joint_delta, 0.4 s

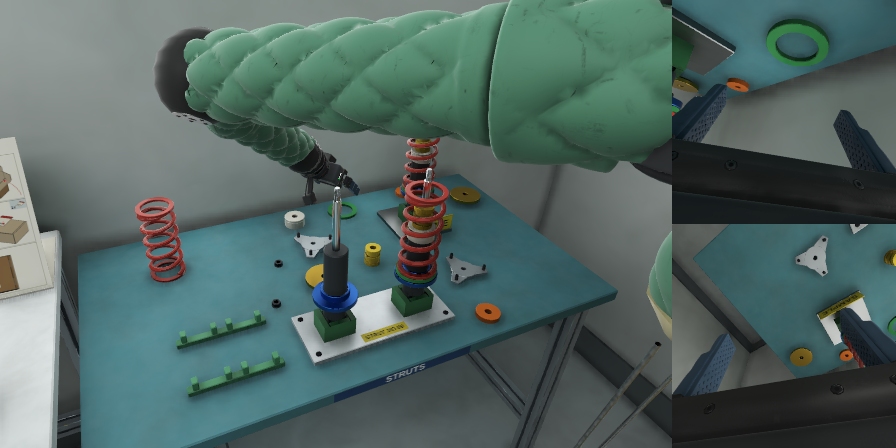R joints 91 40 -98 122 -93 84 -83, 627 -73 381, 0 0 -100, 25 97 0, 106. L joints 80 40 -119 76 136 -14 127, 944 237 109, 44 -55 -71, 77 64 -1, 108. Torso joints 815. Camera -136 605 744, 79 -27 -55, -31 -95 2

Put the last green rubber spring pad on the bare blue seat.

R500500500501500500501500 L481449474450503558550500
